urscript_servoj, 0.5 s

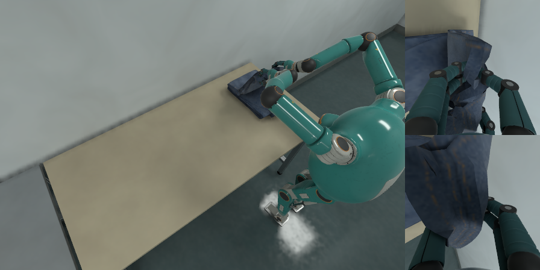R joints 118 51 -101 107 53 -63 98, 606 -79 253, 76 1 -65, 65 -2 76, 3, tips 0 -12 144, 12 9 145, -12 6 147. L joints 117 47 -98 105 -127 63 97, 604 44 252, 76 -7 -65, 65 -1 76, 3, tips 0 12 145, 12 -8 146, -12 -7 145. Torso joints 471. Base. Camera -20 963 1195, 44 -35 -83, -59 -81 3
servoj([2.0604, 0.8853, -1.7663, 1.8675, 0.9315, -1.1011, 1.7190]) # right
rq_move(250) # right
set_thumb([0.000, -0.012, 0.144]) # right
set_index([0.012, 0.009, 0.145]) # right
set_middle([-0.012, 0.006, 0.147]) # right
servoj([2.0342, 0.8280, -1.7138, 1.8338, -2.2129, 1.0947, 1.6848]) # left
rq_move(249) # left
set_thumb([0.000, 0.012, 0.145]) # left
set_index([0.012, -0.008, 0.146]) # left
set_middle([-0.012, -0.007, 0.145]) # left
set_torso([0.471])
set_base([0.000, 0.000, 0.0000])

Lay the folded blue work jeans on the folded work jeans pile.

servoj([2.0062, 0.8651, -1.7907, 1.9834, 0.8457, -1.1666, 1.8581]) # right
rq_move(255) # right
set_thumb([0.000, 0.015, 0.128]) # right
set_index([0.012, -0.011, 0.134]) # right
set_middle([-0.012, -0.019, 0.133]) # right
servoj([1.9814, 0.8163, -1.7474, 1.9577, -2.3127, 1.1505, 1.8266]) # left
rq_move(255) # left
set_thumb([0.000, -0.017, 0.127]) # left
set_index([0.012, 0.015, 0.134]) # left
set_middle([-0.012, 0.015, 0.133]) # left
set_torso([0.472])
